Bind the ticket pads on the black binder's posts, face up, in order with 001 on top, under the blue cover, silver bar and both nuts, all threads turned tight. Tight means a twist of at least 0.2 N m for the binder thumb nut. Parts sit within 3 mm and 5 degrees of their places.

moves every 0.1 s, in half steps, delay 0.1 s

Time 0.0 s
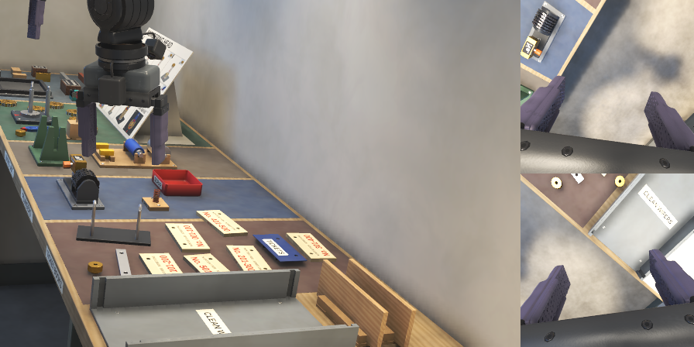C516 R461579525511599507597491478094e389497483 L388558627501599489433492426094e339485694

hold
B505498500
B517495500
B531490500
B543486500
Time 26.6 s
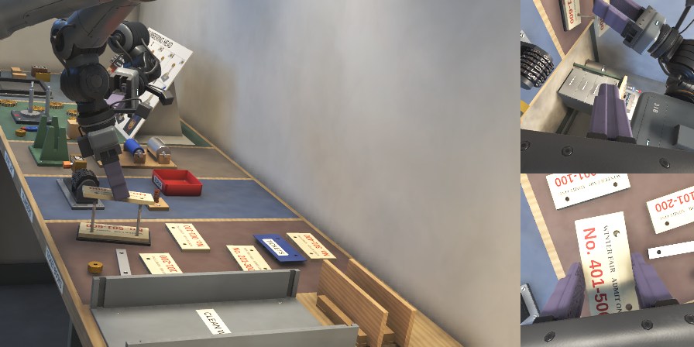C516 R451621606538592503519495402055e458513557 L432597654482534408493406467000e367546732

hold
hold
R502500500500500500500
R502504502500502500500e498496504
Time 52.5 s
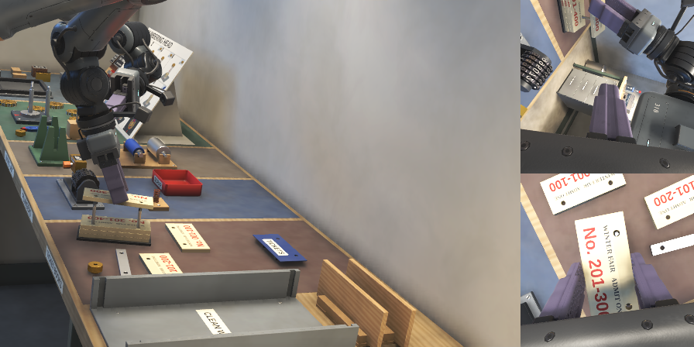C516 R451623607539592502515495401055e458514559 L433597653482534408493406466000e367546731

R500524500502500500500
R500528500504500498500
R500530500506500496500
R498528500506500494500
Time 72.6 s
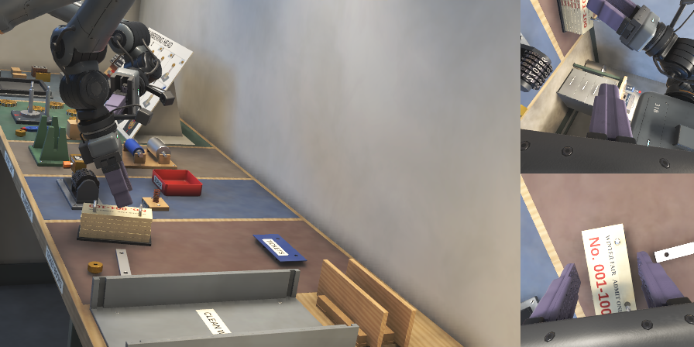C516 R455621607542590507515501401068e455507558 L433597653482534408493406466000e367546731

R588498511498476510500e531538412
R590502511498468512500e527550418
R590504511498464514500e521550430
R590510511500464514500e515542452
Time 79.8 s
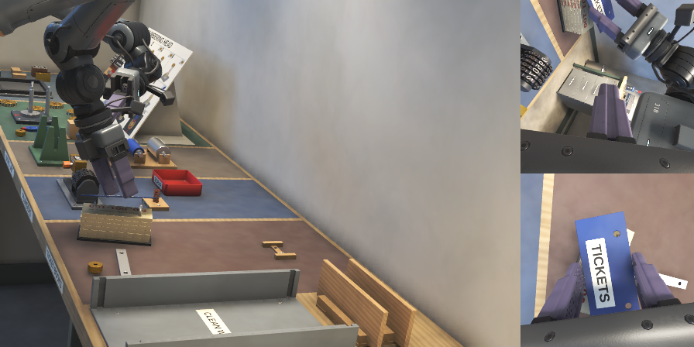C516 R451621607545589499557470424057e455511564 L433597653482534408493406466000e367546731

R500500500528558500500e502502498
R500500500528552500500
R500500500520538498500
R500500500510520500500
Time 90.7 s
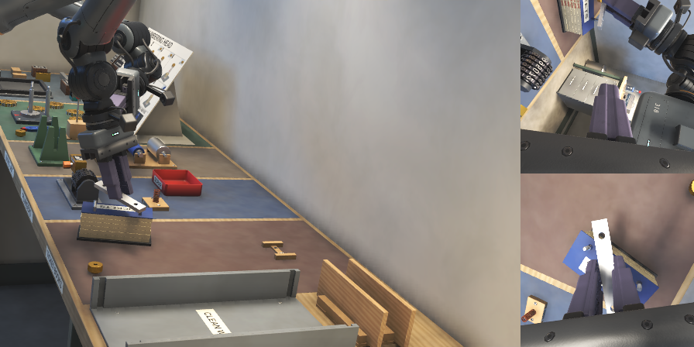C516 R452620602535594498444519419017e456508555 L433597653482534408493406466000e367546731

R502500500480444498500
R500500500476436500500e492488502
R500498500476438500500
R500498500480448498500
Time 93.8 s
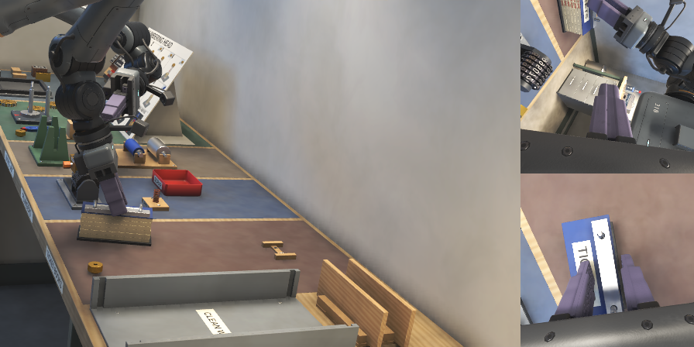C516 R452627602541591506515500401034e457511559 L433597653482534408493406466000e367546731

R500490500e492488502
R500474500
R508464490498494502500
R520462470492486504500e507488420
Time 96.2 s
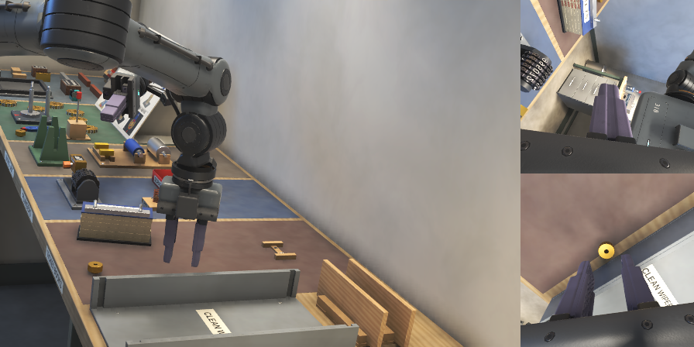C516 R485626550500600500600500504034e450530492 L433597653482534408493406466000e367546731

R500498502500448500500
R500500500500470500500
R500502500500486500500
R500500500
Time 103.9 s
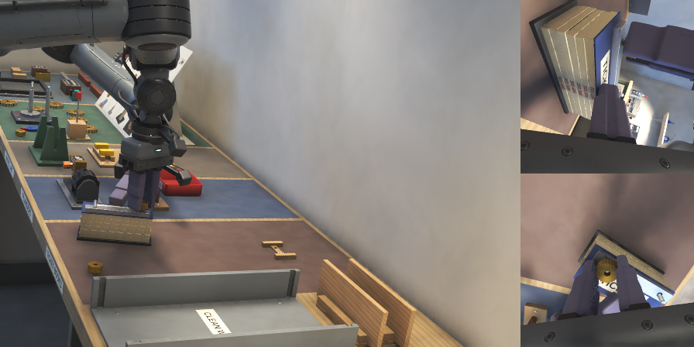C516 R461625604500600500424500435024e465528535 L448627611476533409491406468000e397567705

R500502500498610500500e500494502
R500502500500608500500e498492502
R500502500500608500500
R500502500500608500500e500502500
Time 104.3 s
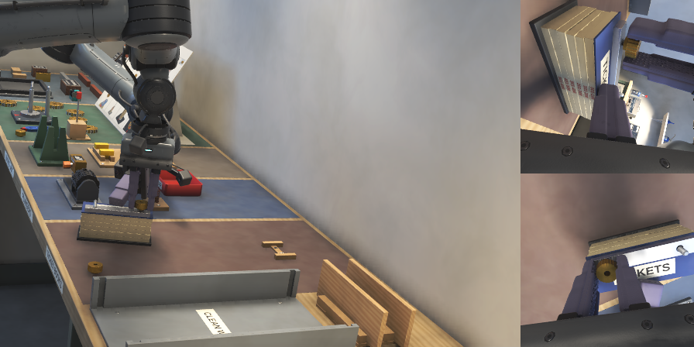C516 R461625604500600500401500513024e465529536 L448627611476533409491406468000e397567705

R500502500500606500500e498490504
R500502500500596500500
R500502500500580500500
R500502500500548500500
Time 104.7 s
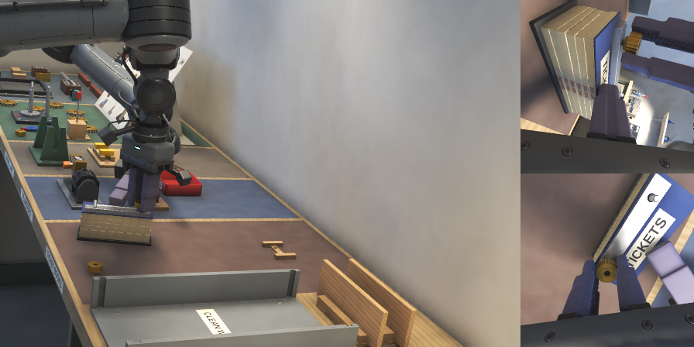C516 R461625604500600500429500571024e465528536 L448627611476533409491406468000e397567705

hold
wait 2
R500504500500500500510
R500504500500500500507
hold
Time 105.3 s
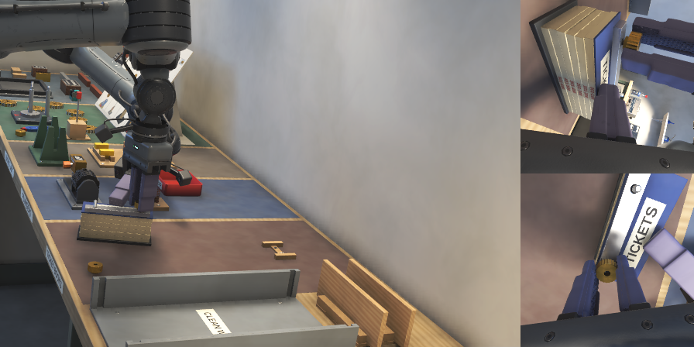C516 R461625604500600500440500580024e465530535 L448627611476533409491406468000e397567705

hold
hold
hold
R500498500500474500500e498488502
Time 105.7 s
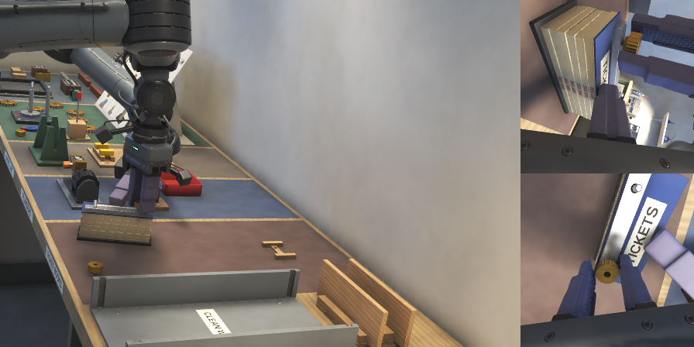C516 R461626604500600500440500580031e465530535 L448627611476533409491406468000e397567705

R500498500500430500500
R500500500500402500500
R498500500500394500500e494478508
R500498500500392500500
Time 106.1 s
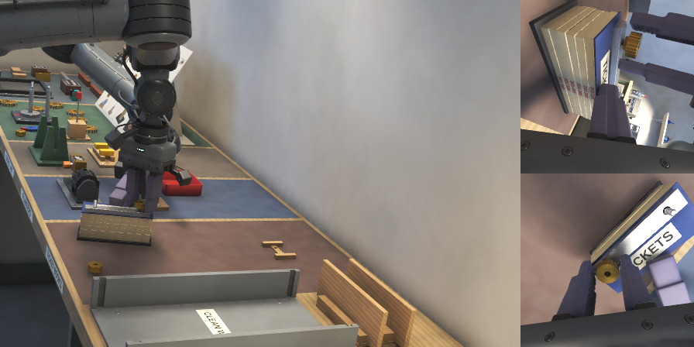C516 R461625604500600500407500536031e465528536 L448627611476533409491406468000e397567705

R500500498500390500500
R500500498500392500500e494482506
R498500500500392500500
R500500500500392500500
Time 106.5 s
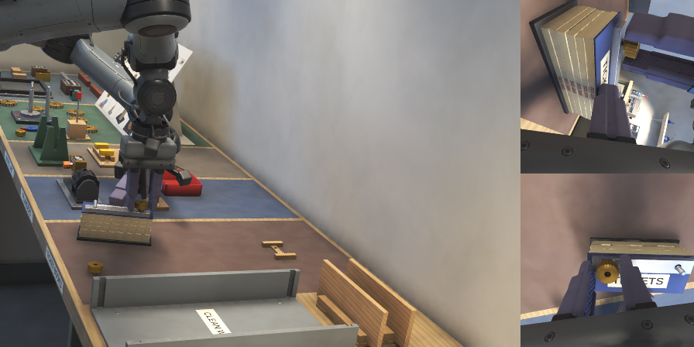C516 R461625604500600500411500455031e464523537 L448627611476533409491406468000e397567705

R500500500500392500500e494480510
R500498500500392500500
R500500500500392500500e492476510
R500500500500392500500
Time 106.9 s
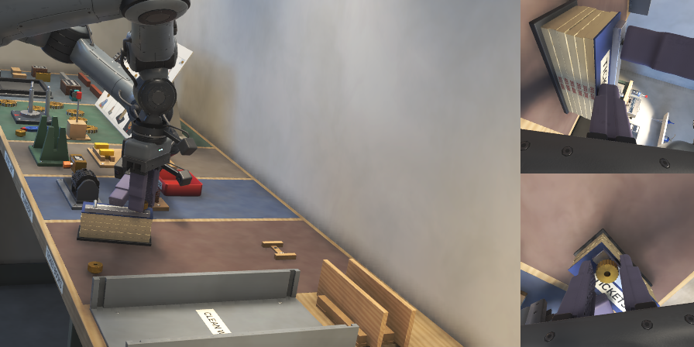C516 R461625604500600500473500404031e462519539 L448627611476533409491406468000e397567705

R500498500500392500500e498494502
R500498500500392500500
R500500500500392500500
R500500500500392500500e502506496
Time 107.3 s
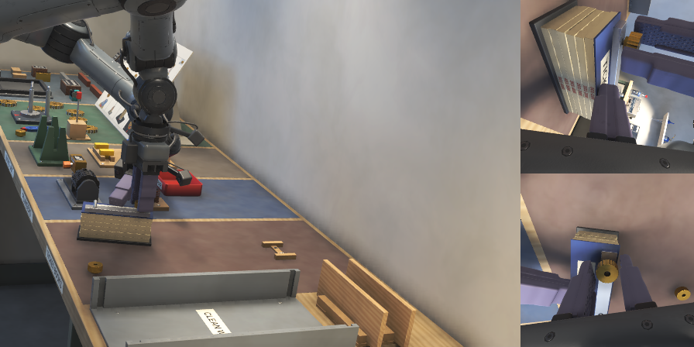C516 R461625604500600500553500415031e461516541 L448627611476533409491406468000e397567705

R498500500500392500500
R498500498500392500500
R500500500500392500500e502504496
R500500500500392502500
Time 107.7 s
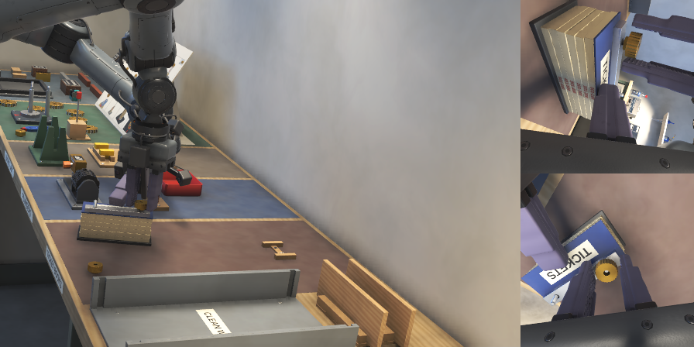C516 R461625604501600500598499482031e461515541 L448627611476533409491406468000e397567705

R500500500500392502500
R500500500500392500500e500500498
R498500500500390500500
R498500500500398500500e502502496
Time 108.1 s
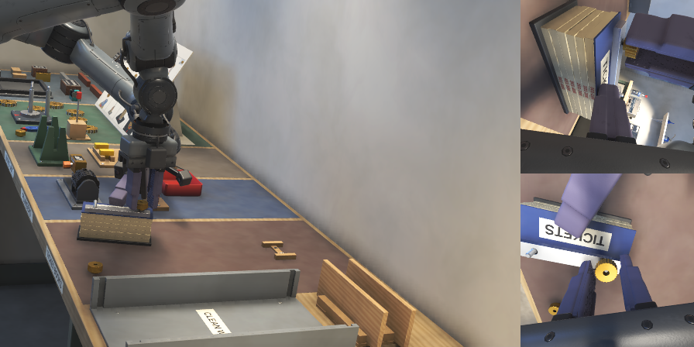C516 R461625604500600500579500561031e461516541 L448627611476533409491406468000e397567705

R500498500500410500500
R500500498500436500500e500502498
R500500500500470500500
hold
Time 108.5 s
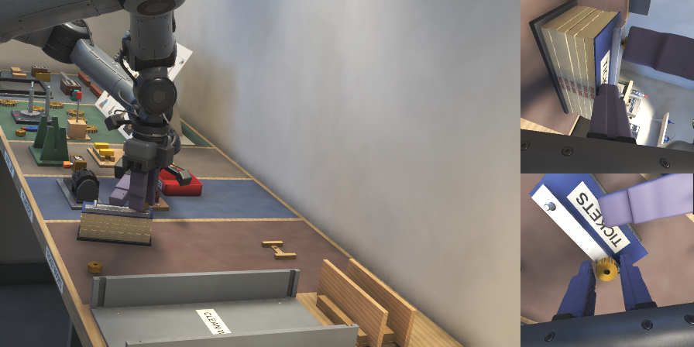C516 R461625604500600500533500594031e461516540 L448627611476533409491406468000e397567705

hold
hold
R500500500500502500469
hold
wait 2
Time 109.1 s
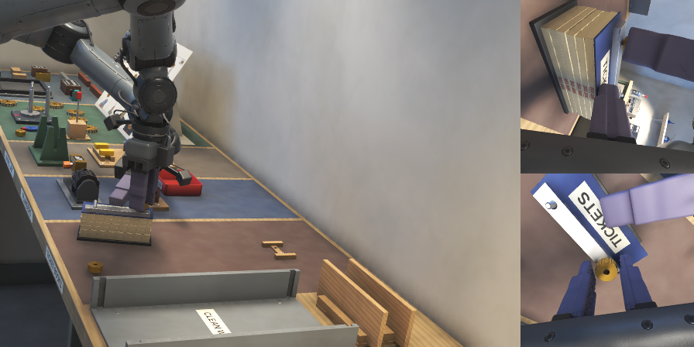C516 R461624604500600500533500595031e461516540 L448627611476533409491406468000e397567705

hold
hold
R500502500500524500500
R500502500500568500500
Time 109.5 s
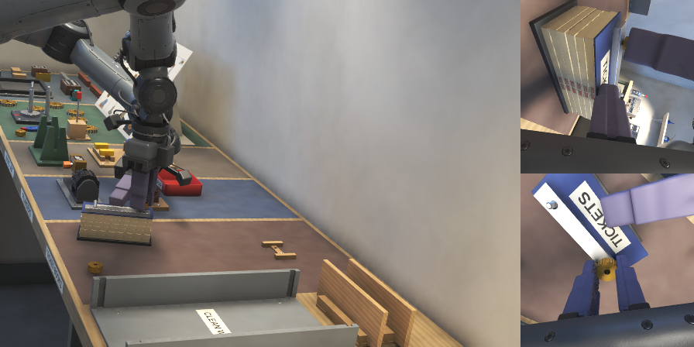C516 R461624604500600500533500595023e461516540 L448627611476533409491406468000e397567705

R500502500500598500500
R500502500500608500500
R500502500500610500500e506516492
R500502502500610500500
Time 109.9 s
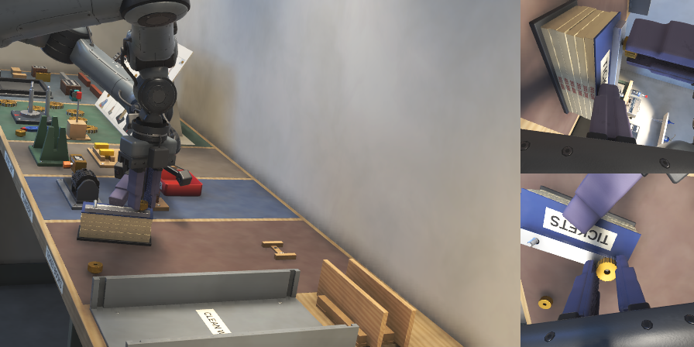C516 R461624604500600500583500555023e463520538 L448627611476533409491406468000e397567705

R500502502500608500500
R500502502500608500500
R500502502500608500500e506516492
R500502502500608500500
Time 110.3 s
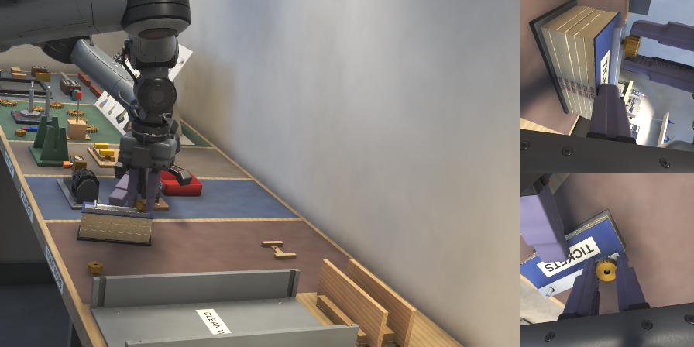C516 R461625604500600500597500475023e464524537 L448627611476533409491406468000e397567705

R500502500500608500500
R502502500500608500500
R502502500500608500500e502512498
R502502500500608498500e498490504
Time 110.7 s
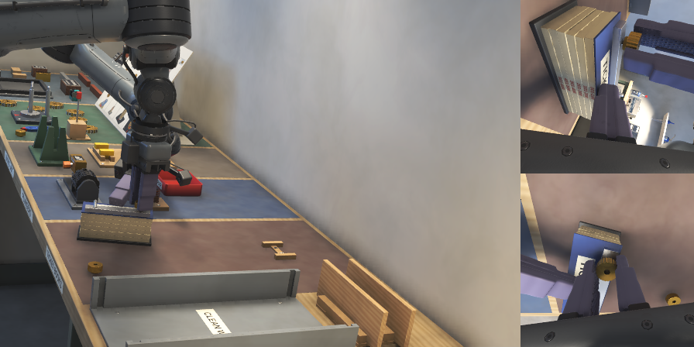C516 R461625604499600500547500412023e465529535 L448627611476533409491406468000e397567705

R502502500500610498500
R502502500500610500500e502510498
R502502500500608500500e498494504
R502502500498608500500e498490504
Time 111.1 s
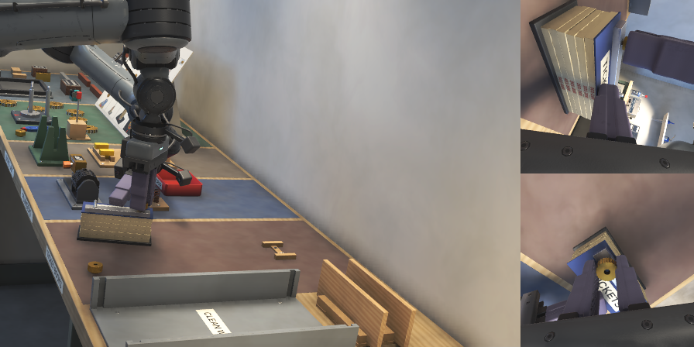C516 R461625604500600500466500406023e465529535 L448627611476533409491406468000e397567705

R502502500498608500500
R502502498500608500500e500504500
R502502498500608500500e498490502
R500502498498608500500
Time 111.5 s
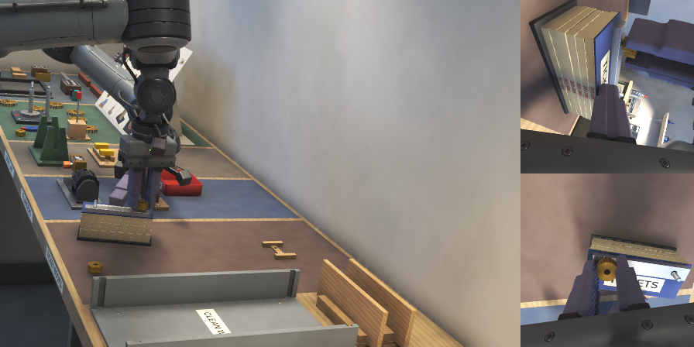C516 R461625604500600500408500462023e465528535 L448627611476533409491406468000e397567705

R500502498498608500500e502508500
R500502498500608500500e498494502
R500502498500602500500
R500502498500592500500e500504500
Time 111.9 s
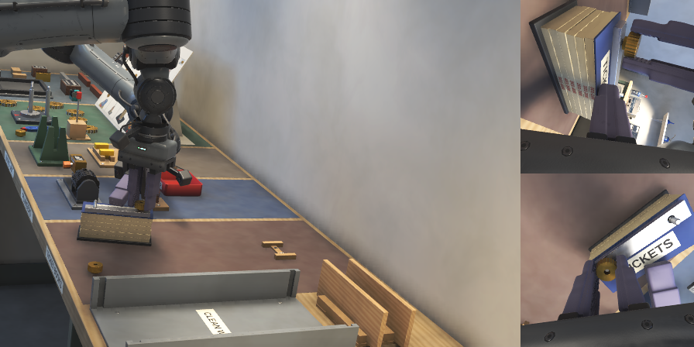C516 R461625604500600500409500542023e465528536 L448627611476533409491406468000e397567705

R500502498500564500500
R500502498500528500500
hold
hold
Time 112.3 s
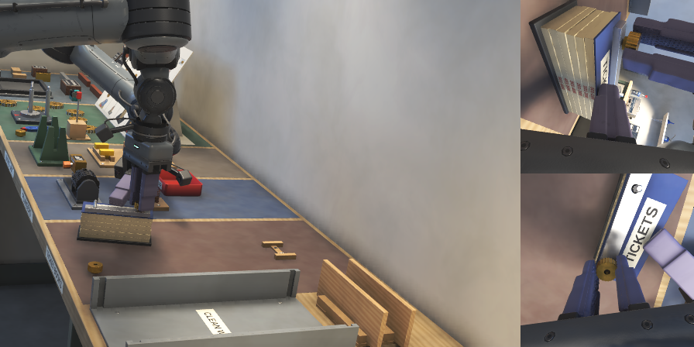C516 R461625604500600500439500579023e465529535 L448627611476533409491406468000e397567705

R498502498500500500510
R498502498500500500508
hold
hold
R500500502500492500500
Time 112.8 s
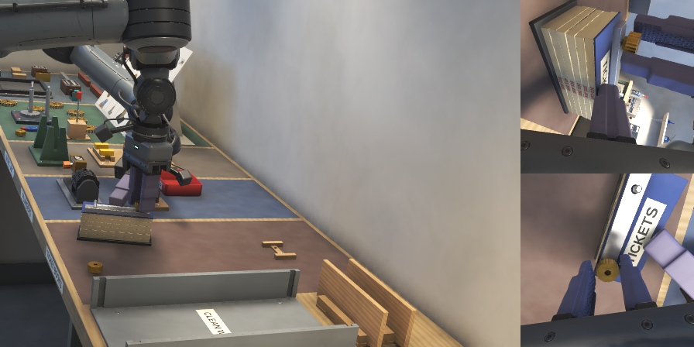C516 R461625604500600500440500580033e465529535 L448627611476533409491406468000e397567705

R500500502500454500500
R500500500500414500500
R500500500500396500500e496480506
R500498500500392500500
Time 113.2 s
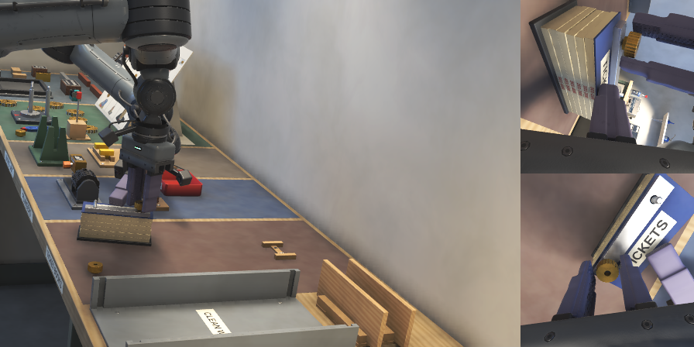C516 R461625604500600500416500555031e465528536 L448627611476533409491406468000e397567705

R500500500500390500500
R498500500500392500500e494480508
R498500500500392500500
R500500500500392500500
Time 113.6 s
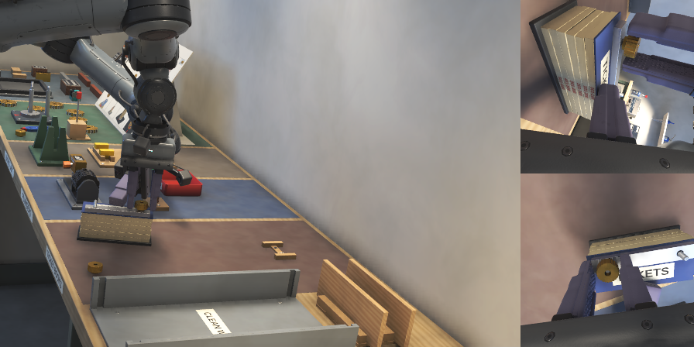C516 R461625604500600500403500475031e464523537 L448627611476533409491406468000e397567705

R500500500500392500500e492476510
R500500500500392500500
R500500500500392500500
R500500500500392500500e492480508
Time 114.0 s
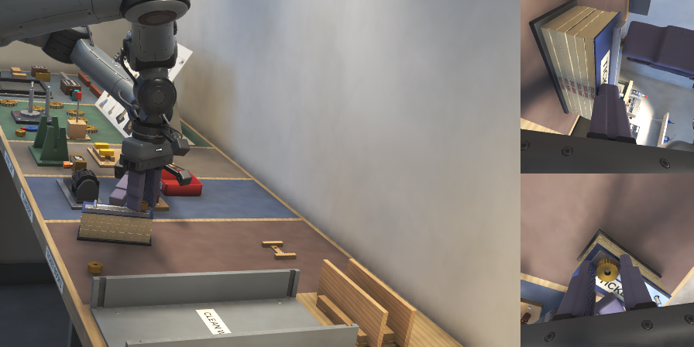C516 R461625604500600500454500411031e462519539 L448627611476533409491406468000e397567705

R500500500500392500500
R498500500500392500500e500498500
R498500498500392500500
R500500500500392500500e502502496
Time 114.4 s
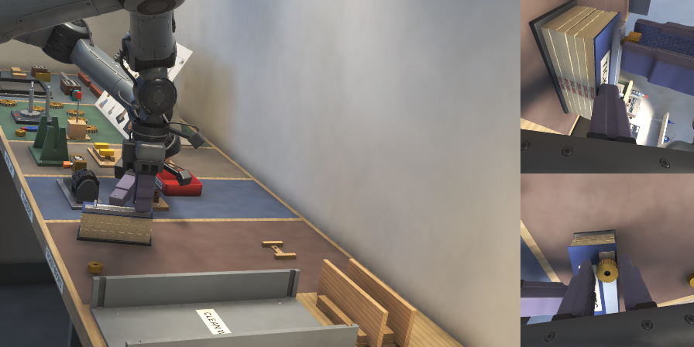C516 R461625604500600500535500406031e461516541 L448627611476533409491406468000e397567705

R500500500500392500500
R500502500500392502500
R500500500500392500500e502506496
R498500500500392500500
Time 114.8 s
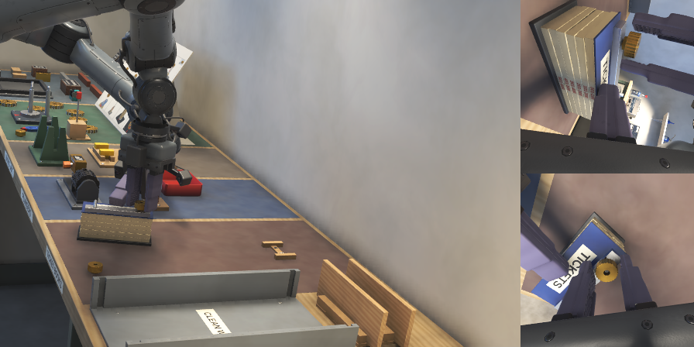C516 R461625604500600500593500462031e461515541 L448627611476533409491406468000e397567705

R498500500500392500500
R500500500500390500500e502502496
R500500500500392502500
R500500500500394502500
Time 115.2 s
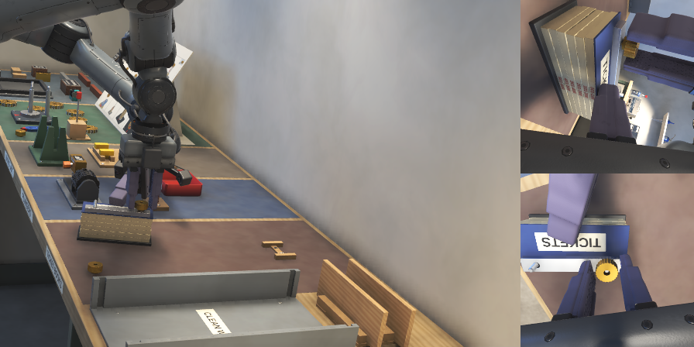C516 R461625604500600500590500543031e461516540 L448627611476533409491406468000e397567705

R500500500500404500500e502506496
R498500500500420500500
R498500500500454500500
R500500500500484500500
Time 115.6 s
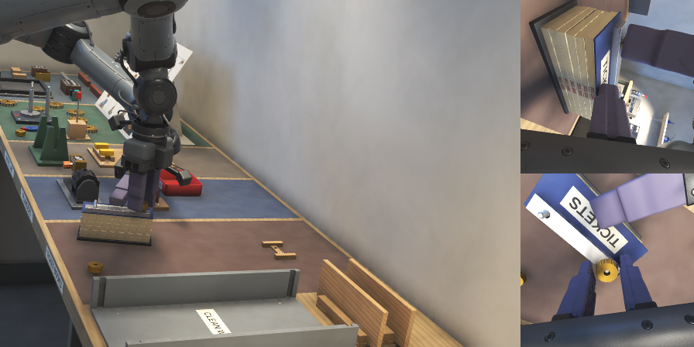C516 R461625604500600500539500592031e461516540 L448627611476533409491406468000e397567705

hold
hold
R500500500500502500469
hold
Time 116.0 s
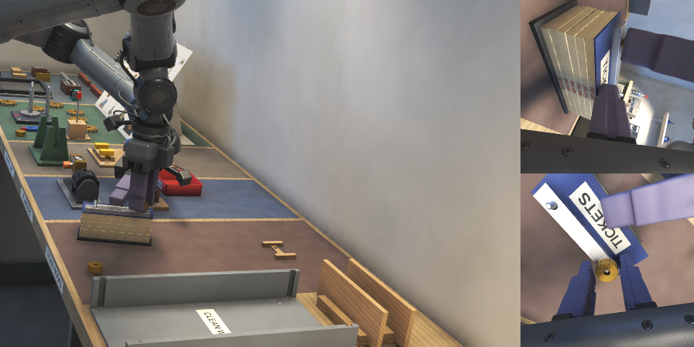C516 R461625604500600500532500595031e461516541 L448627611476533409491406468000e397567705

hold
hold
hold
hold
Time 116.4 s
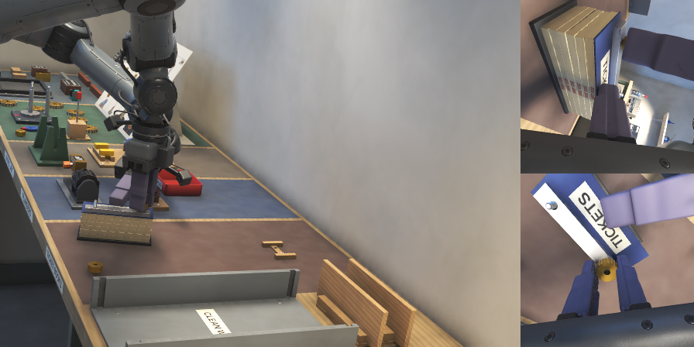C516 R461625604500600500533500595024e461516541 L448627611476533409491406468000e397567705

R500500500500506500500
R500500500500546500500
R500500500500588500500
R500502500500604500500
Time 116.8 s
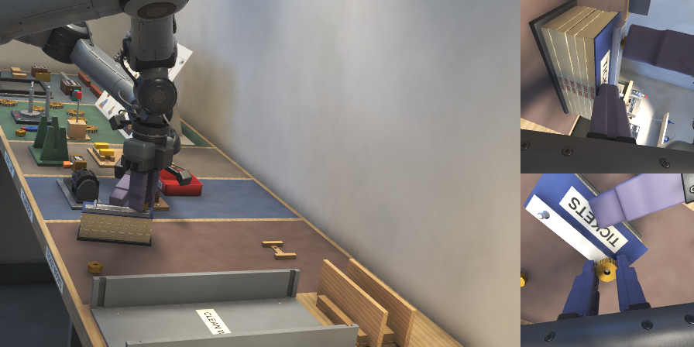C516 R461625604500600500555500584024e462517540 L448627611476533409491406468000e397567705

R500502500500608500500
R500500500500608500500e506516492
R500500500500608500500
R500500500500608500500
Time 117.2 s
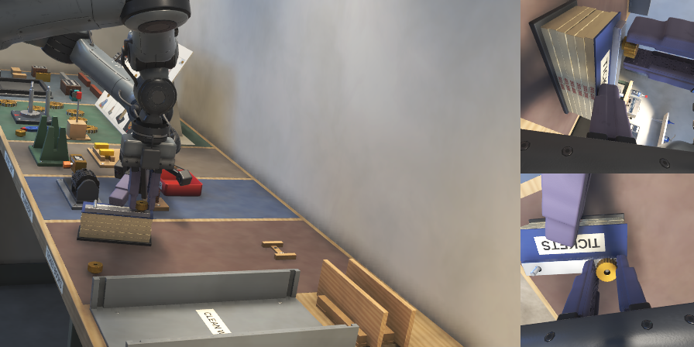C516 R461625604500600500599500517024e463522538 L448627611476533409491406468000e397567705

R500502500500608500500
R500502500500608500500e504514494
R500502500500608500500
R500502500500608500500
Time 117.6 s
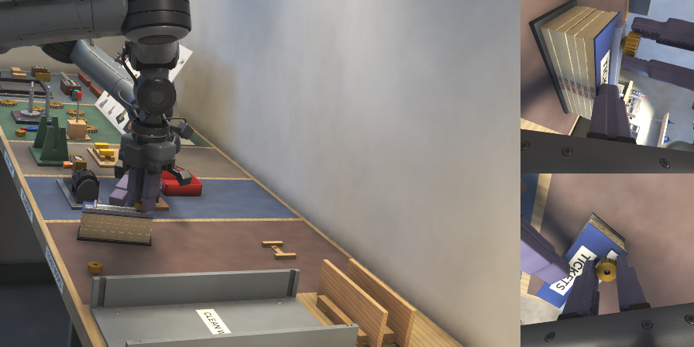C516 R461625604500600500579500439024e464526536 L448627611476533409491406468000e397567705

R500502500500610500500
R500502500500610500500e500500502
R500502500500608500500e498490504
R500502500500608500500
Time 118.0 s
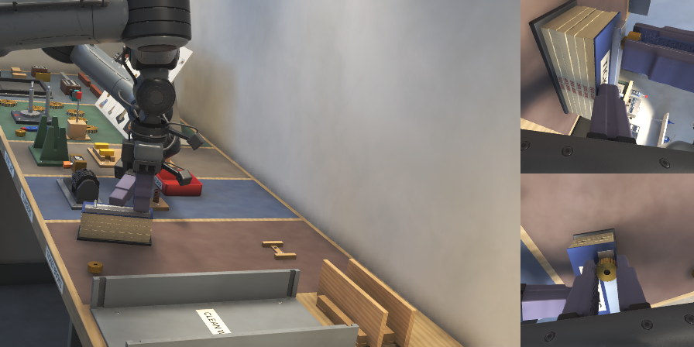C516 R461625604500600501507501400024e465528535 L448627611476533409491406468000e397567705

R500502500500608500500e500504502
R500502500500608500500e498490504
R500502500500608500500
R500502498500608502500e502510496
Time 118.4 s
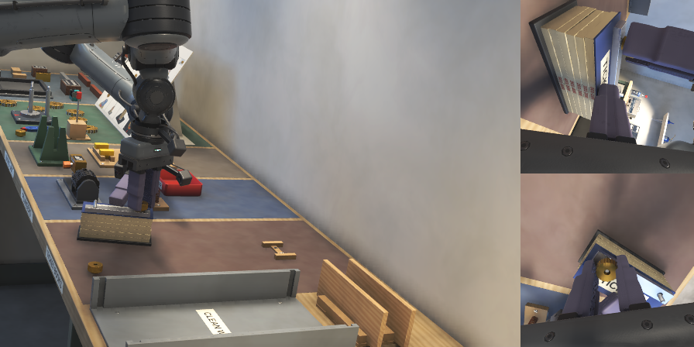C516 R461625604500600500431501428024e465528536 L448627611476533409491406468000e397567705

R500502498500608502500e498494500
R500502498500608500500e498492504
R500502498498608500500
R500502498498608500500e502508500
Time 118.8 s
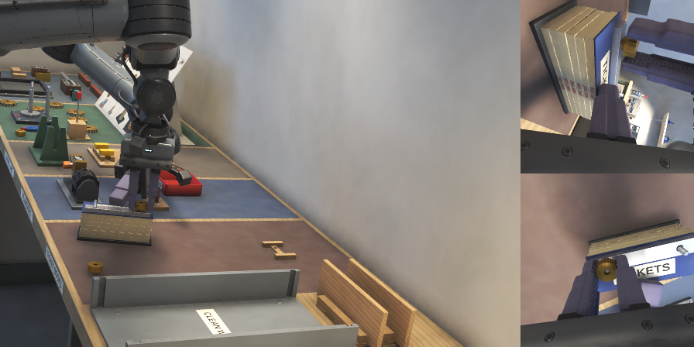C516 R461625604500600500401500512024e465529535 L448627611476533409491406468000e397567705

R500502498500608500500e498492502
R500502498500596500500
R500502498500580500500e500502500
R498502498500548500500
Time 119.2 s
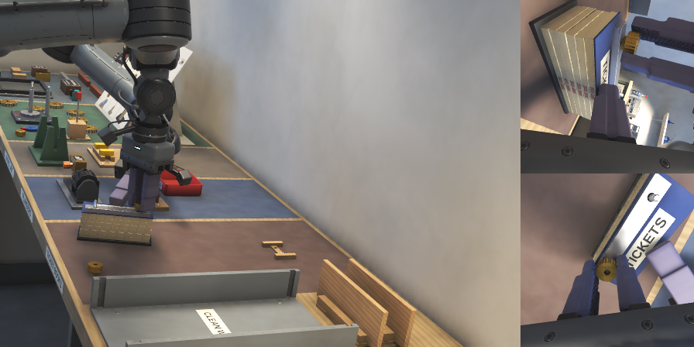C516 R461625604500600500429500571024e465528536 L448627611476533409491406468000e397567705

hold
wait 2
R498502498500500500510
R498502498500500500507
hold
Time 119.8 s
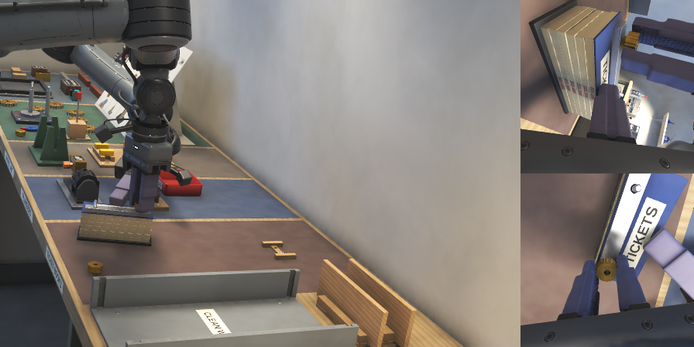C516 R461625604500600500440500580024e465528535 L448627611476533409491406468000e397567705

R500500500
R500498502500474500500
R500500500500430500500
R500500500500402500500
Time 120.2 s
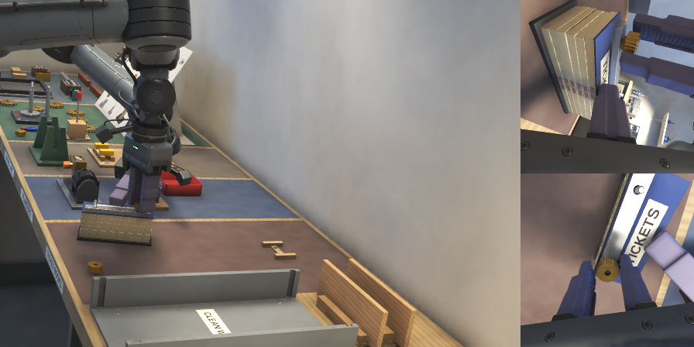C516 R461625604500600500434500575031e465528536 L448627611476533409491406468000e397567705

R500500500500394500500e494480510
R498500500500392500500
R498500500500390500500
R500500500500392500500e494480508
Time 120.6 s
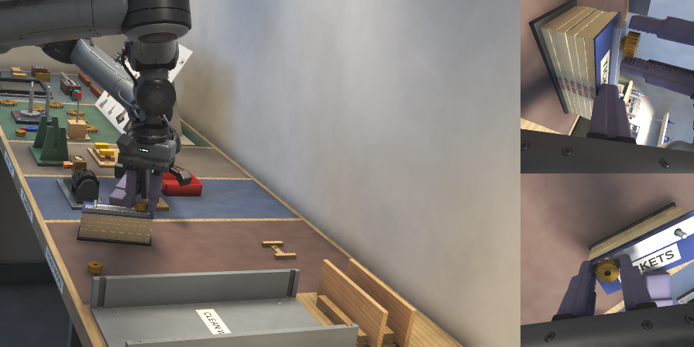C516 R461625604500600500400500506031e464525537 L448627611476533409491406468000e397567705

R500500500500392500500
R500500500500392500500
R500500500500392500500e494480510
R500500500500392500500
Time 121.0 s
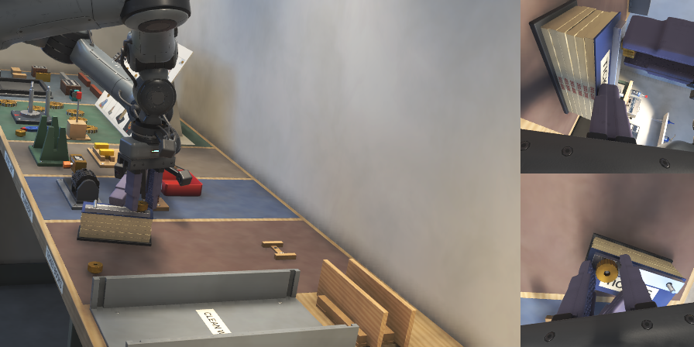C516 R461625604500600500429500430031e463521538 L448627611476533409491406468000e397567705

R500500498500392500500
R498500500500392500500e490478510
R498500500500392500500e496490504
R500500500500392500500
